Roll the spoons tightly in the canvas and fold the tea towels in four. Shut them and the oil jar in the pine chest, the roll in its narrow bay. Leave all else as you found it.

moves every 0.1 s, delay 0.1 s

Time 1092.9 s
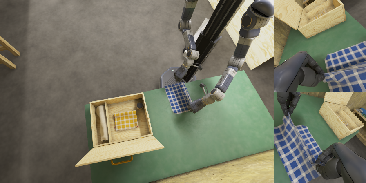C567 R590774388514599499428509431000t515543623i521556625m505554625r488550621l472552610e597724488 L604775332504599514588490546000t512459625i517449626m504450626r487453622l472451609e675719395

R485511497504502496500 L484510497502501496500
R485512498503502496500 L485511497502501495500
R485512498503502497500 L485512497502500495500
R485512498504502497500 L485512498502500496500
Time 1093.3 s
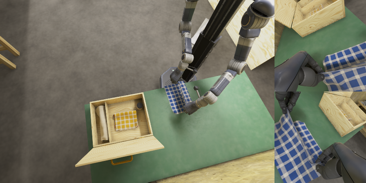C567 R584780387520598504427518433000t515543623i521556625m505554625r488550621l472552610e597723483 L597780330512598517588482544000t512459625i517449626m504450626r487453622l472451609e671716385

R486513498504501496500 L486512498502501496500
R487513498503501496500 L487513497502501495500
R487513498503502496500 L487513498502501495500
R489511499503501497500 L489510498501501496500
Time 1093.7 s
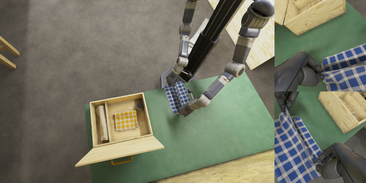C567 R577786385527596509427527437000t515543623i521556625m505554625r488550621l472552610e596721475 L591787328520596521587473542000t512459625i517449626m504450626r487453622l472451609e661710376

R493507500502501498500 L492506499501500497500
R497503501 L497502500
hold
hold
